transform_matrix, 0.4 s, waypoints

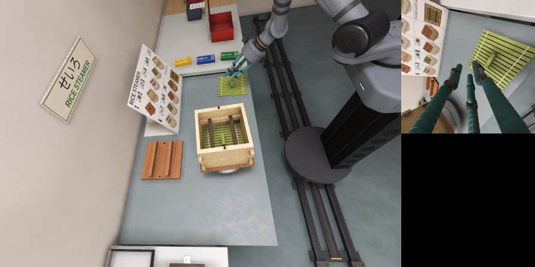R 592 -192 104, 67 5 -74, -31 -89 -34, 31. Base. Camera 615 580 813, 15 -51 -85, -99 -3 -16
matrix: 0.679 -0.310 0.665 0.592 -0.459 -0.887 0.055 -0.192 0.573 -0.342 -0.745 0.104; gripper: 0.031
base: 0.000 0.000 0.000

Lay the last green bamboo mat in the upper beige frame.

matrix: 0.626 -0.402 0.668 0.593 -0.518 -0.855 -0.028 -0.222 0.582 -0.328 -0.744 0.082
base: 0.000 0.001 0.000
